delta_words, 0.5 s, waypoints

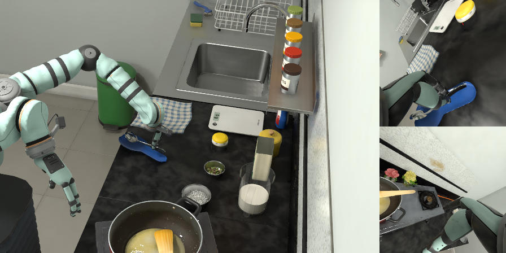R -232 895 871, -1 100 1, 67 1 -74, 81, tips 13 -10 103, 18 89 104, 3 90 105. L -57 1329 1577, -17 97 -19, -28 -24 -93, 0, tips 13 -34 104, 18 -42 105, 3 -46 105. Camera 1380, 3 61 79, 100 -6 0

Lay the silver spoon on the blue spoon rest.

R left 1 L left 2 down 20 tipaway 1 ccw 2 tipleft 2t507473485i497520489m501511493
